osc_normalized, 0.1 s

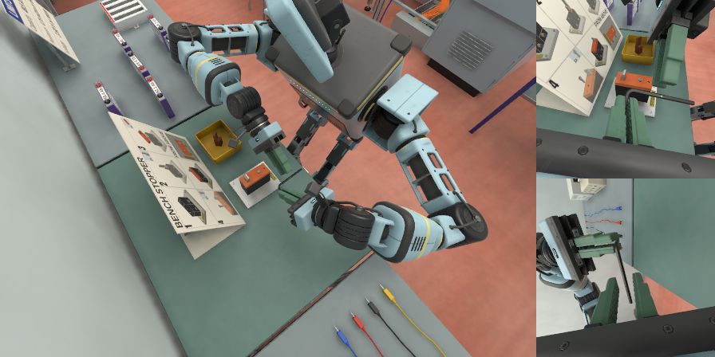R 432 144 199, 11 88 -46, 15 -48 -87, 20. L 481 194 195, 8 -85 -53, -98 3 -19, 4. Base. Camera 671 345 810, -28 -31 -91, -73 68 -1

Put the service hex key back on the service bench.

[-0.001, -0.120, 0.027, -0.086, -0.020, -0.020, 0.64, 0.010, -0.001, -0.003, 0.008, 0.007, 0.006, 0.99, 0.000, 0.000, 0.000]
